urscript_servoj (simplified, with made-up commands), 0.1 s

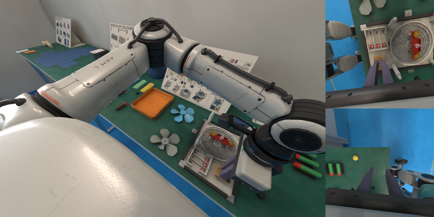R joints 127 81 -108 129 -74 100 -33, 316 -334 137, 0 0 -100, -99 14 0, 40. L joints 103 3 -98 103 101 -80 9, 329 -57 56, 0 1 -100, 100 1 0, 13. Torso joints 275. Base. Head 37 46. Camera 135 47 445, 56 41 -72, 60 -80 0
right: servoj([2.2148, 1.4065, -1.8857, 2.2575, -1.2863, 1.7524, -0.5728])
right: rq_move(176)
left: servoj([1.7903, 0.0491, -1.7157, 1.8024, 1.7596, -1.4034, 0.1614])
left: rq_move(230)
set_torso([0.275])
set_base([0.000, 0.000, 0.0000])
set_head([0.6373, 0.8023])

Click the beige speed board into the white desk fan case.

right: servoj([2.2150, 1.4087, -1.8855, 2.2578, -1.2858, 1.7520, -0.5739])
left: servoj([1.7695, 0.0389, -1.7238, 1.7926, 1.7336, -1.3876, 0.1655])
left: rq_move(255)
set_base([0.000, 0.000, -0.0002])
